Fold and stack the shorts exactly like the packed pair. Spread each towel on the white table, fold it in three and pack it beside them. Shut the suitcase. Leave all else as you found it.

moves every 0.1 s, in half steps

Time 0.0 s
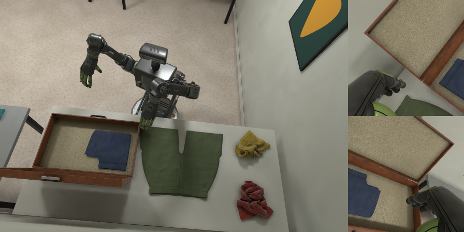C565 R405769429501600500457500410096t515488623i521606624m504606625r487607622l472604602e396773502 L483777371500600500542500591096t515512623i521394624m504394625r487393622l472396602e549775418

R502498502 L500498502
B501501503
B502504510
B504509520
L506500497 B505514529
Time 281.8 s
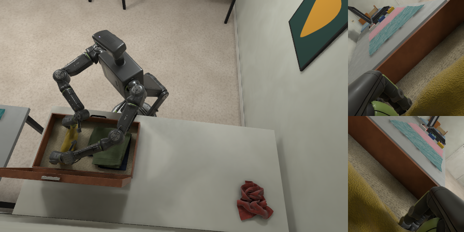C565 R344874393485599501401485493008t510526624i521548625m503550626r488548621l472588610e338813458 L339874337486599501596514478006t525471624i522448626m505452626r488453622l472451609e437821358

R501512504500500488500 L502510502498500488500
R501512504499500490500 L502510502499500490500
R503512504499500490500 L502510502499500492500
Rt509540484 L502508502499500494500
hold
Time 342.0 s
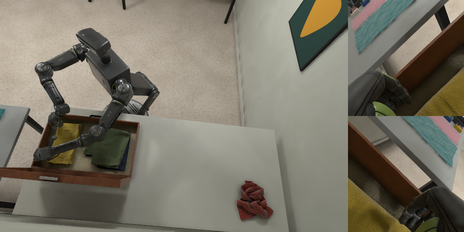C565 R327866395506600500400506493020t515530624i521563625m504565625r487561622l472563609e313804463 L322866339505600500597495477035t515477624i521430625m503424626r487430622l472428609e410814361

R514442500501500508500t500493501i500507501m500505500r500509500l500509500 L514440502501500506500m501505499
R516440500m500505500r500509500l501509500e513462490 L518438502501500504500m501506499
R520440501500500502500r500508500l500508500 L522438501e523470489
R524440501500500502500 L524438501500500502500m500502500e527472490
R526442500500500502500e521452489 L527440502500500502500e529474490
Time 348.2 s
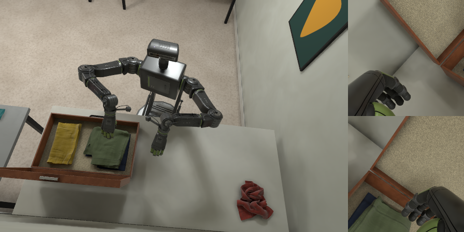C565 R435815364500600500487500401047t515516624i521578626m504578625r487578622l472580610e388782445 L501815341500600499533501594047t515484624i521422625m504422625r487422622l472420609e582781379

B489517517
B494508509
B499505504
B502509506
B503517514
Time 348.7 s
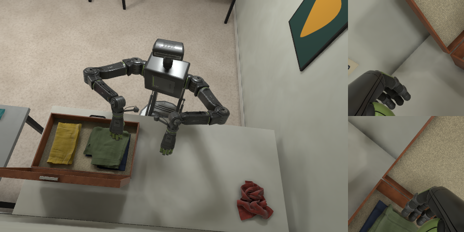C565 R444815362500600500491500400047t515516624i521578626m504578625r487578622l472580610e397783441 L511814342500600499529501596047t515484624i521422625m504422625r487422622l472420609e593782382

B504527523
B505536530
B505543535
B506549540
B506555545
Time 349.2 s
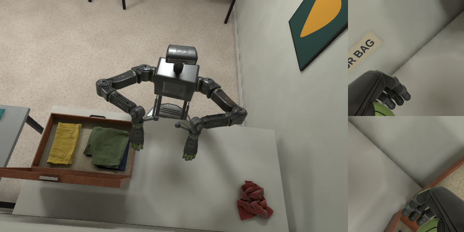C565 R479815346500600500503500400047t515516624i521578626m504578625r487578622l472580610e421782419 L547815334500600499518500598047t515484624i521422625m504422625r487422622l472420609e623782385

B507559548
B507561551
B507563552
B507563553
B507562552
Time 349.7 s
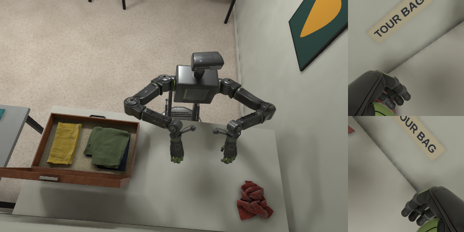C565 R536815330500600500522500402047t515516624i521578626m504578625r487578622l472580610e465782391 L606815331500600500499500600047t515484624i521422625m504422625r487422622l472420609e671782395

B507560550
B507557547
B506552543
B505546538
B505539532
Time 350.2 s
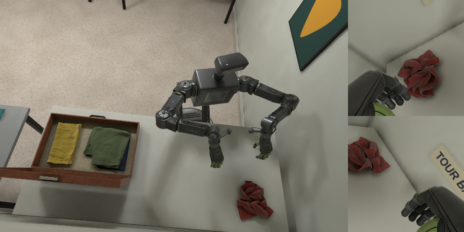C565 R590815325499600500539501408047t515516624i521578626m504578625r487578622l472580610e509782373 L659815338500600499481500598047t515484624i521422625m504422625r487422622l472420609e711782413

B505531526
B503523519
B502515512
hold
hold
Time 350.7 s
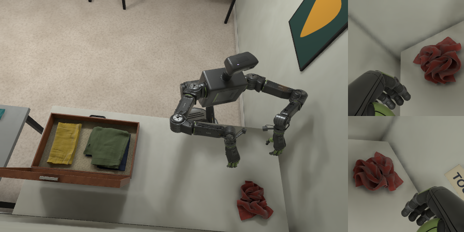C565 R610815326499600500544500410047t515516624i521578626m504578625r487578622l472580610e526782368 L678815343500600499475501597047t515484624i521422625m504422625r487422622l472420609e724781420

hold
hold
hold
hold
hold
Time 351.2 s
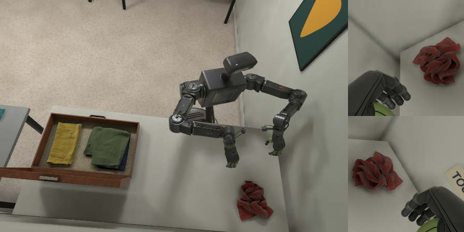C565 R609815326500600500544500410047t515516624i521578626m504578625r487578622l472580610e526782368 L677815343500600500475501597047t515484624i521422625m504422625r487422622l472420609e724782420

hold
hold
B501501499
B506508489
B515519472
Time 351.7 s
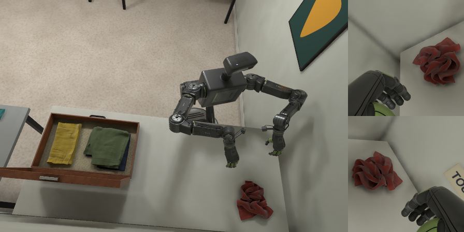C565 R608815326500600500543500410047t515516624i521578626m504578625r487578622l472580610e526782368 L676814342501600499476501597047t515484624i521422625m504422625r487422622l472420609e725782419

B523528458
B524529457
B518522469
B508510486
hold
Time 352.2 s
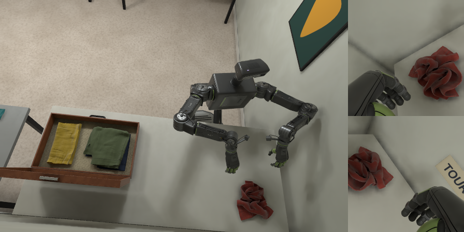C565 R609816318499600501532501405047t515516624i521578626m504578625r487578622l472580610e530782372 L678816326499600500488500599047t515484624i521422625m504422625r487422622l472420609e733782398

hold
hold
hold
hold
hold
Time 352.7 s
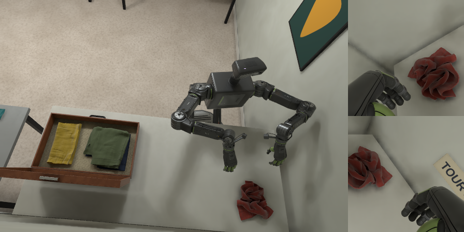C565 R606815319500600500532500405047t515516624i521578626m504578625r487578622l472580610e529782372 L675815327500600500488500599047t515484624i521422625m504422625r487422622l472420609e733782398

hold
hold
hold
L499502476494502499500t500494500i500505500m500505500r500505500l500504500
L501510447488502500500
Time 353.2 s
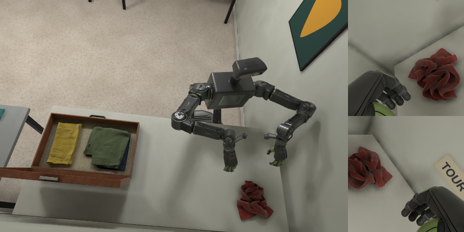C565 R606815320500600500532500405047t515516624i521578626m504578625r487578622l472580610e529782372 L675815325501600498489502599044t515483624i521423625m504423625r487423622l472421609e732782397

L501518433484504500500t500495500i500505500m500505500r500505500l500504500
L501520431482504498500t500496500i500505500m500505500r500505500l500504500
L501524431480504499500t500496500i500505500m500505500r500505500l500505500
L501528431478504499500t500496500i500505500m500505500r500505500l500505500e487522482
L501534429476504499500t500496500i500505500m500505500r500505500l500505500
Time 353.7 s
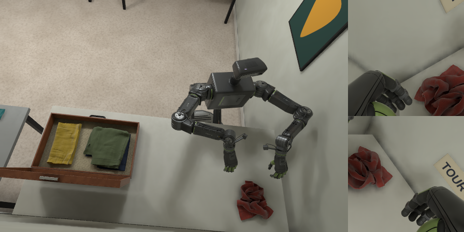C565 R606815319500600500532500405047t515516624i521578626m504578625r487578622l472580610e529782372 L676821306501598481493519598028t515476624i521432625m504432625r487432622l472429609e729788392

R500498502 L501540429474504500500t500496500i500505500m500505500r500505500l501505500
L501546433474506500500t500496500i500505500m500505500r500505500l501506500
L501550435476506499500t500495500i500505500m500505500r500505500l500506500
L502558441476504499500t500495500i500505500m500505500r500505500l500505500
L501568447476502499500t500495500i500506500m500506500r500505500l500505500
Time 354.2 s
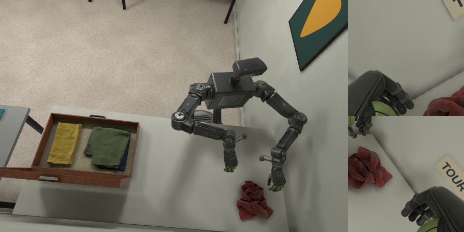C565 R606815319500600500532500405047t515516624i521578626m504578625r487578622l472580610e529782372 L676835286501592460498540592014t515469625i521440626m504440626r487439622l472437609e725800387

Re500500500 L502574453478502499500t500495500r500504500l500504500e482558484
L502578457478502501500t499495500e478564485
L500576458480502501500t500497499i500503499m500502499e472570486
L499572460482502500500t500493498i500504499m500502499e468572490
L499566464t500499500i500499500m500499500e462554485
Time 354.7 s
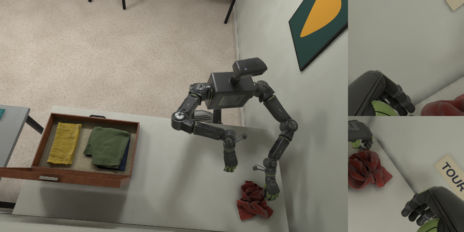C565 R606815319500600500532500405047t515516624i521578626m504578625r487578622l472580610e529782372 L676855273500583444500556583001t515462624i521446625m504445625r487443622l472441609e719817383

L499560464
L497550466498500500500m500499500
L496542472
L498524486
L500506498
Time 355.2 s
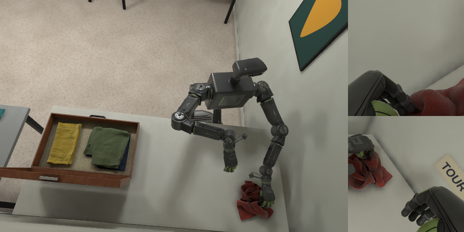C565 R606815319500600500532500405047t515516624i521578626m504578625r487578622l472580610e529782372 L676869264500582443500557582003t515462624i521444625m504444625r487443622l472441609e709826379

hold
hold
hold
hold
L502498502
L504498501
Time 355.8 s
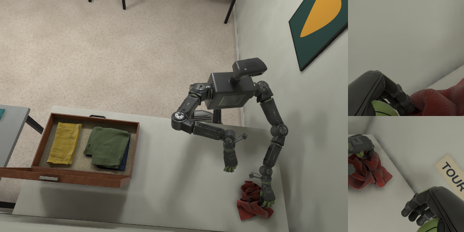C565 R606815319500600500532500405047t515516624i521578626m504578625r487578622l472580610e529782372 L676869264500582443500557582003t515462624i521444625m504444625r487443622l472441609e708826379

hold
hold
L500496502
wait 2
L500500500
L500502500
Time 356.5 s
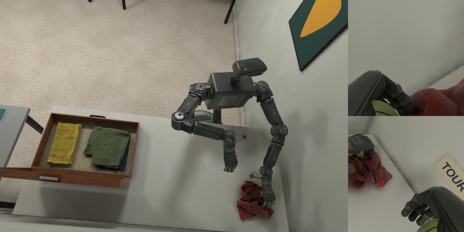C565 R606815319500600500532500405047t515516624i521578626m504578625r487578622l472580610e529782372 L676869264500582443500557582003t515462624i521444625m504444625r487443622l472441609e708826379

L500502500
L500500500
L500500500
L500502500
L500502500
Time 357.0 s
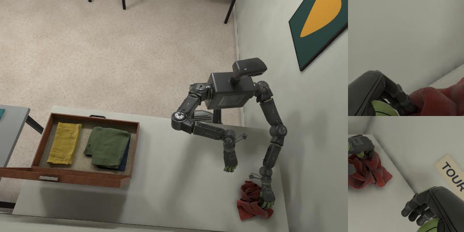C565 R606815319500600500532500405047t515516624i521578626m504578625r487578622l472580610e529782372 L676870263500582443500557582003t515462624i521444625m504444625r487443622l472441609e707826379

L500502500
hold
L500500500
L500502500
L500502500
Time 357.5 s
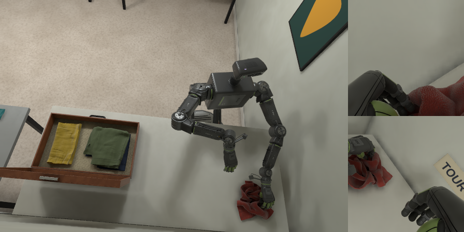C565 R606815319500600500532500405047t515516624i521578626m504578625r487578622l472580610e529782372 L676871263500582443500557582003t515462624i521444625m504444625r487443622l472441609e706827379

L500502500
hold
hold
hold
L502500502
L502504502
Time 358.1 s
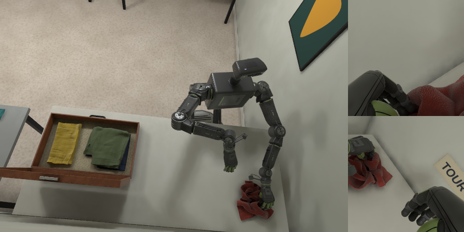C565 R606815319500600500532500405047t515516624i521578626m504578625r487578622l472580610e529782372 L676872262500582443500557582003t515462624i521444625m504444625r487443622l472441609e705828379

L500508500
L498508500
L500508500
L500508500
L500510502
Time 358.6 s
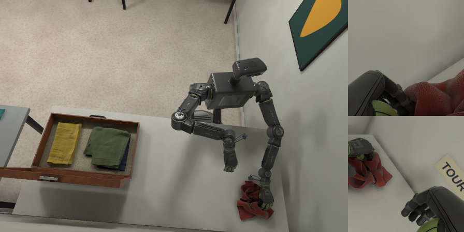C565 R606815319500600500532500405047t515516624i521578626m504578625r487578622l472580610e529782372 L676875261500582443500557582003t515462624i521444625m504444625r487443622l472441609e703830378

L500510502
L500508500
L500508500
L500510500
L500510500
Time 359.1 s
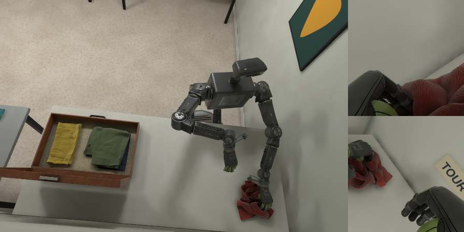C565 R606815319500600500532500405047t515516624i521578626m504578625r487578622l472580610e529782372 L676878261500582443500557582002t515461624i521444625m504444625r487443622l472441609e700832378

L500508502
L500498502t500503501
L502496502
Lt500504501
Lt500504501
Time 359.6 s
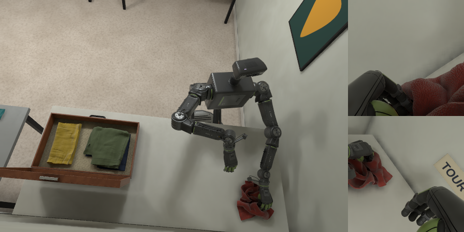C565 R606815319500600500532500405047t515516624i521578626m504578625r487578622l472580610e529782372 L676878261500582443500557582002t515461624i521444625m504444625r487443622l472441609e700832378

hold
Lt499504501
L501500504t499505501
L496500515502500500500
L488500528504500499500
L482500535506500499500
L479502539506500499500t500505501
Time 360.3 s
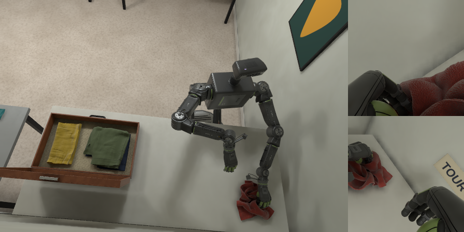C565 R606815319500600500532500405047t515516624i521578626m504578625r487578622l472580610e529782372 L674878265500583445500555583002t514461624i521444625m504444625r487443622l472441609e704831380

L477502541508500501500
L478502543508500501500t501505502
L476502546510500499500t501506502
L474504548510500499500
L472504550510500501500
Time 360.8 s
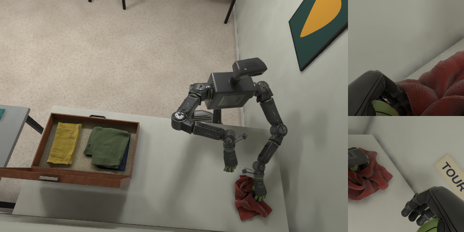C565 R606815319500600500532500405047t515516624i521578626m504578625r487578622l472580610e529782372 L667878276501587451500549587002t515461624i521444625m504444625r487443622l472441609e711830382

L471504552510502501500
L471504554510500501500t501507501
L471504556510498499500t501507502
L471504556512498498500
L471504554512498500500t500507502
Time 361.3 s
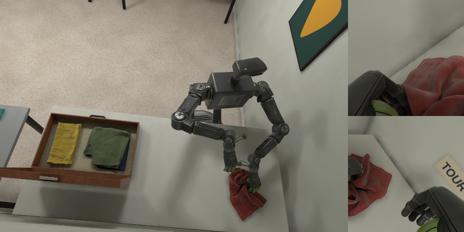C565 R606815319500600500532500405047t515516624i521578626m504578625r487578622l472580610e529782372 L660878290501591458499542591002t515461624i521444625m504444625r487443622l472441609e715831384

L471504554510498501500t500508502
L471506554510498501500
L471506554510500501500
L473504552510500499500
L474504550510498499500t501508501
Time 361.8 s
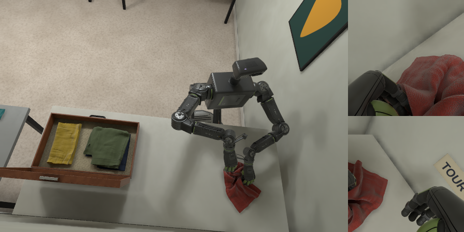C565 R606815319500600500532500405047t515516624i521578626m504578625r487578622l472580610e529782372 L652878304501594466498534594002t515461625i521444625m504444625r487443622l472441609e716832385

L476506548508498501500
L478504545508498501500t501508501
L478504543508498499500
L479504539508498499500t500502501i500501500r500506500l500506500
L483504537508498501500t500495499i500503499m500501500
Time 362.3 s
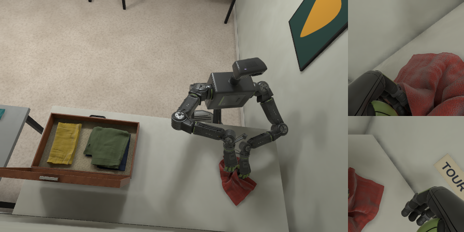C565 R606815319500600500532500405047t515516624i521578626m504578625r487578622l472580610e529782372 L646878314502596472495528596003t515462624i521444625m504444625r487445622l472443610e714833385

L489504526t501491497i500505498m500502499
L496502513t501494498
Lt501498499
hold
Lt501500500i500502499
hold
Lt501499500i500503499
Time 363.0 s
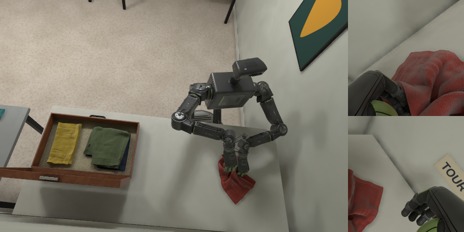C565 R606815319500600500532500405047t515516624i521578626m504578625r487578622l472580610e529782372 L645879318501597474495526596000t515456622i521446624m504446624r487449622l472447609e714834385

L495500511t501498500
L489500524
L484502534502500500500t501499500
L483502539t501501500i499503499
L481502541502498500500t500502501i499502500
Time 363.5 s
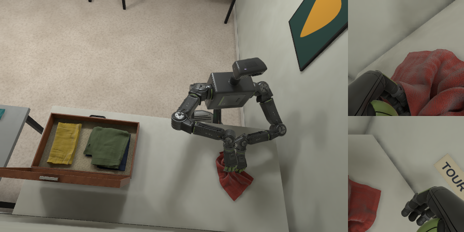C565 R606815319500600500532500405047t515516624i521578626m504578625r487578622l472580610e529782372 L641879325501597475495525597000t515455622i521445625m504446624r487449622l472447609e713836385

L478502545504498499500m500500501
L476502548t501503501
L478504549504498499500t501503501r500501500l500501500
L478504549t501504501
L476502548i500502500
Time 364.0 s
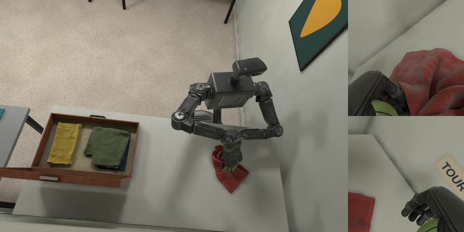C565 R606815319500600500532500405047t515516624i521578626m504578625r487578622l472580610e529782372 L635879337502597477493523597000t515456622i521445625m504446625r487450622l472448609e709839385

L478504545502500500500t500505502i500501500
L480504543504498499500
L483502539
L485502536
L489504526502500500500r500501500
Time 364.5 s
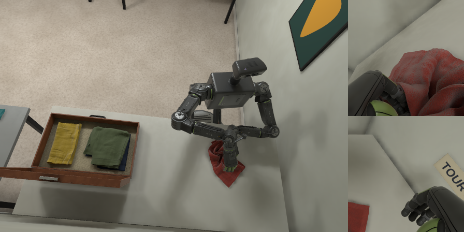C565 R606815319500600500532500405047t515516624i521578626m504578625r487578622l472580610e529782372 L630879347502598478492522597000t514456622i521445626m504446625r487450622l472448609e704843385

hold
Lt501505502
hold
Ll500501500
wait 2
Rt500501500i500499500m500499500r500499500 L500500502
R504506497500494500500t500504500i500498500l500499500 L503484504t501508502i500499500m500498500r500497500l500497500
R507514491500490500500t500508499i500496500m500498500 L503466504498500500500t501516502i500490500m500489501r500489501l498487501
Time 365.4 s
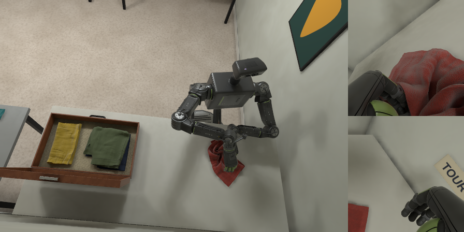C565 R606816319500600500534500406045t515517625i521577626m504577625r487577622l472580610e529783372 L630878348502598479492521598000t515458624i521445626m504445625r487450622l472449609e703843384

R510518487500488500500t499500500i500499500 L502454502t500522501i500485500m500481500r500480501l499478501e498478488
R510520487498486500500t500497500 L502448502498500500500t500519500i500482500m500486500r500479500l501479500e498474486
R512524486498484500500t500496500 L506446501496500501500m500489500r500487499e498476488
R512526484500484500500 L508448501496498499500i500493500r500491499l501493499e501478490
R514528482500482500500 L516452500500494500500e503478492
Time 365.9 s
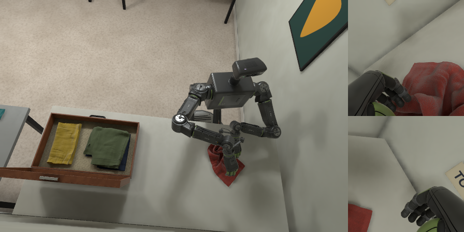C565 R609822314500600500546500411043t515517624i521576626m504576625r487577622l472579610e531787370 L631865347502597476492524597042t515482624i521425626m504425626r487426622l472424610e703837381

R514530482500480500500 L524452497502490502500
R516534482500480500500 L541454490502488500500
R517532479500482498500 L553456487502488500500
R520536481500482498500 L561466488504488499500
R520538483500482500500 L561478488504488499500
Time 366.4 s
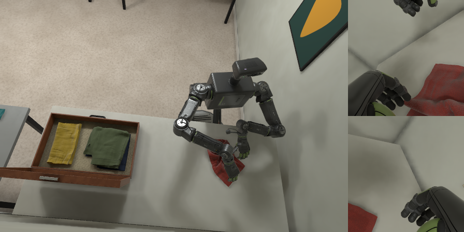C565 R613832308500600500562500421044t515517624i521576626m504576625r487577622l472579610e534794367 L642854345504598479481521596043t515483624i521424626m504424626r487423622l472422609e709832382

R520538483498484500500 L557488486504488501500
R520536483498484500500 L552494485506490501500e539490517
R520536483500484500500 L550498485506490501500e537490517
R520536485500486500500 L547498486504490501500e535492518
R518532487500488500500 L543498488504490501500
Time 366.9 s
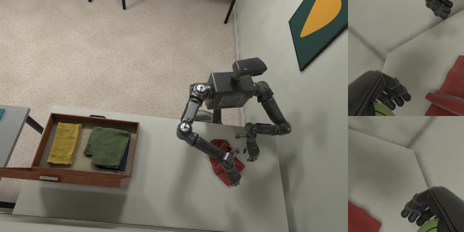C565 R618843303500600500573500432044t515517624i521576626m504576625r487577622l472579610e539800363 L656853341505599485472516595043t515483624i521424626m504424626r487423622l472422609e719829387

R515528490500488500500 L537498489504492501500
R509516495 L521498493
L508498499
L500498502500500500500
hold
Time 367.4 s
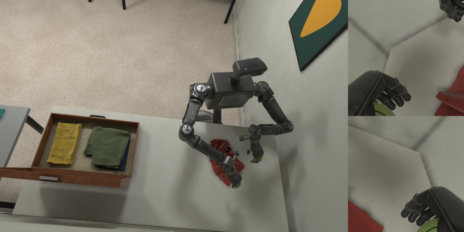C565 R621847301500600500576500436044t515517624i521576626m504576625r487577622l472579610e542803362 L662852339504599487468513594043t515483624i521424626m504424626r487423622l472422609e723829389

hold
hold
hold
L498498502
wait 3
L498508500502494502500
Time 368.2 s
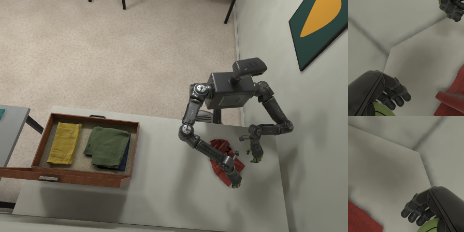C565 R621847301500600500576500435044t515517624i521576626m504576625r487577622l472579610e542803362 L661853339504599487468513594043t515483624i521424626m504424626r487423622l472422609e722829388

L497516496504486501500
L495524495506484501500
L493528493506482503500e482502488
L492534489506480503500e484492486
L492536487506478503500e480492485
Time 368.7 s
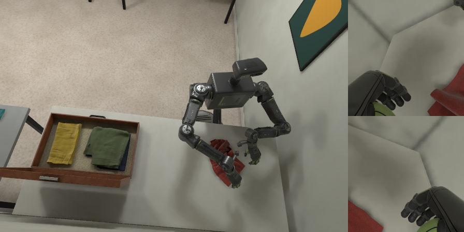C565 R621847301500600500576500435044t515517624i521576626m504576625r487577622l472579610e542803362 L660860337504600494454507588043t515483624i521424626m504424626r487423622l472422609e718830386

L488542487506478503500e478496485
L486544488506480503500e476508489
L486546486504484503500e475518493
L486548486503486504500
L484546488503490504500
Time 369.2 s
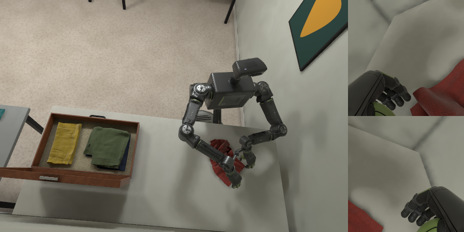C565 R621847301500600500576500435044t515517624i521576626m504576625r487577622l472579610e542803362 L656873333501600499439501579043t515483624i521424626m504424626r487423622l472422609e711833383

L485540490502492502500
L491522495
L498506500500498500500
hold
hold
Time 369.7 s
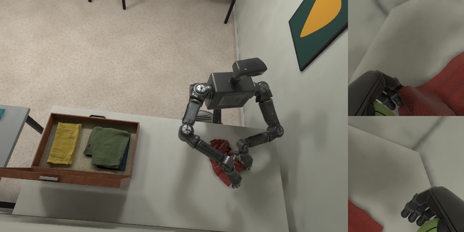C565 R621847301500600500576500435044t515517624i521576626m504576625r487577622l472579610e542803362 L654879331500600501436500577043t515483624i521424626m504424626r487423622l472422609e707836383

hold
hold
hold
L502496502
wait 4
L500502502
L500504502
